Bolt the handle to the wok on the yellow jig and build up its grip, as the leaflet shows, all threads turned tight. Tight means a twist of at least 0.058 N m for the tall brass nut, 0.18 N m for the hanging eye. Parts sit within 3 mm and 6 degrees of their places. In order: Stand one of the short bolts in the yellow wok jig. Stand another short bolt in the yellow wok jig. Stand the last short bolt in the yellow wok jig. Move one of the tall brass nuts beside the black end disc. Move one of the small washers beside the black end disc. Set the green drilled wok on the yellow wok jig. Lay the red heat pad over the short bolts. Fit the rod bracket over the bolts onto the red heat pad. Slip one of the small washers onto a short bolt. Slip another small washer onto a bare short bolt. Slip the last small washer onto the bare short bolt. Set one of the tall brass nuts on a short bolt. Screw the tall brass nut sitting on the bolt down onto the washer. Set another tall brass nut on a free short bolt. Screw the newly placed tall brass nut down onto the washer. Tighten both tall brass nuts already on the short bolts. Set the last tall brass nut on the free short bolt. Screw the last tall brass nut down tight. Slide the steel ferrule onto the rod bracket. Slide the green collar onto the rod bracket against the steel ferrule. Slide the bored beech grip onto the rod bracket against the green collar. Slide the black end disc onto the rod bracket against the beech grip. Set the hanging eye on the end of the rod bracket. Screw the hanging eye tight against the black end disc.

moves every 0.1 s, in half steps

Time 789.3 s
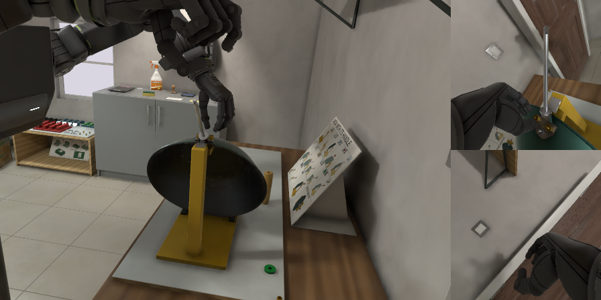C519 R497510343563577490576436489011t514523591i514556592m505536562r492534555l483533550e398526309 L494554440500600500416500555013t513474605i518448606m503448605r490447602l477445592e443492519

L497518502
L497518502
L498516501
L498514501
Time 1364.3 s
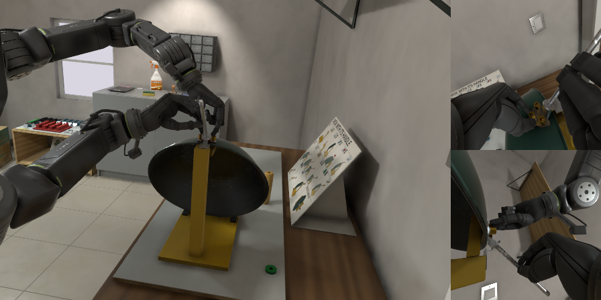C519 R488547424595512472528430566000t512533604i518544605m504544605r490545601l477540592e421564347 L493559444501597474400500497004t513473604i514451605m505462563r492466555l482468550e421506513

hold
Rt502504499
hold
hold
R498498497
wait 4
R498498497
hold
hold
Rt502504499i500495499
Rt501502500i500498500
Rt500500499i500501500m500501500
Rt500499500i500502500m500502500r500502500l500502500
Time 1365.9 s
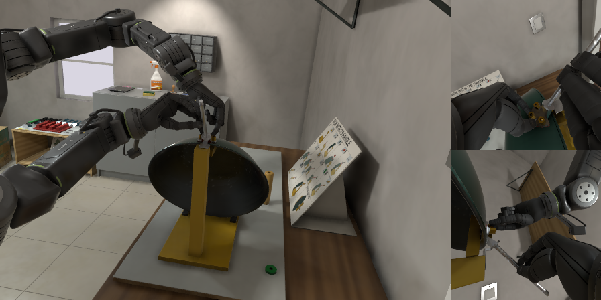C519 R488547424595512472528430566000t513532604i518543606m504544605r490545601l477540592e421564347 L493559444501597474400500497004t513473604i514450605m505462563r492466555l482468550e421506513

Rt500498500i500503500m500503500r500503500l500503500
Rt500497500i500503500m500503500r500503500l500503500
Rt500494500i500507500m500506500r500505500l500505500
Rt500493500i500508499m500508500r500506500l500511500
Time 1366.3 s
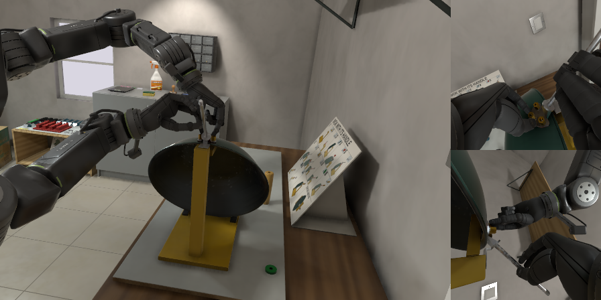C519 R488547424595512472529430566006t512529604i518547605m504548605r490548601l477543592e421564347 L493559444501597474400500497004t513473604i514450606m505463563r492466555l482468550e421506513

Rt500496500i500506500m500506500
Rr500503501
Rl500505500
R499500498
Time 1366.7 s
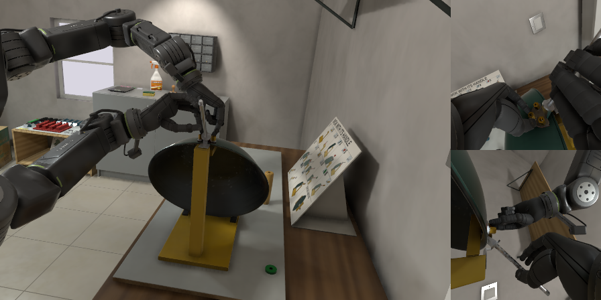C519 R488547424595512472528430566016t513525604i518553605m504553605r490554602l477553592e421564347 L493559444501597474400500497004t513473604i513449606m505463562r492466555l482467550e421506513

R502500496t500500501
R504502495
R504502492
R503500493
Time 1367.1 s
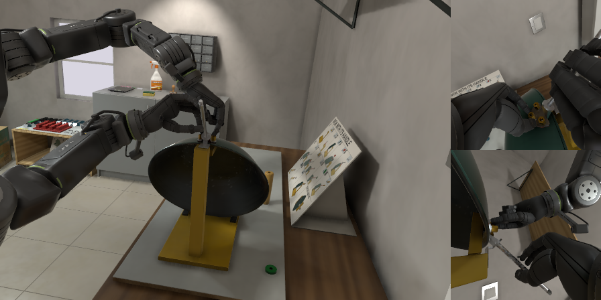C519 R489548423595512472528430566016t512525605i518553605m504553605r490554602l477556592e421564347 L493559444501597474400500497004t513473604i513449606m505463562r492466555l482467550e421506513

R501500494
hold
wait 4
Rt500506500i500495500m500495500r500494500l500495500
hold
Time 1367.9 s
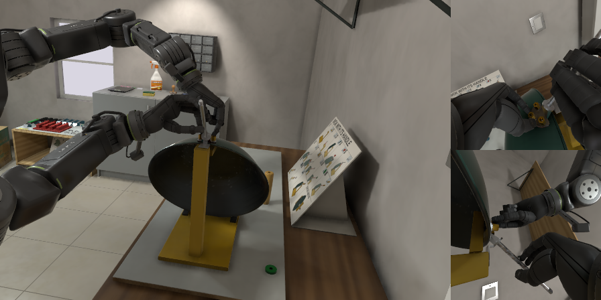C519 R489548423595512472528430566014t513526605i518553605m504553605r490553602l477555592e420564347 L493559444501597474400500497004t513473604i513449606m505463562r492466555l482467550e421506513

Rt500506500i500495500m500495500r500494500l500495500
Rt500506500i500494500m500495500r500494500l500495500
Rt500506500i500499500m500500499r500499499l500495500
Rt501506498i499497499m500499499r500498499l500495500
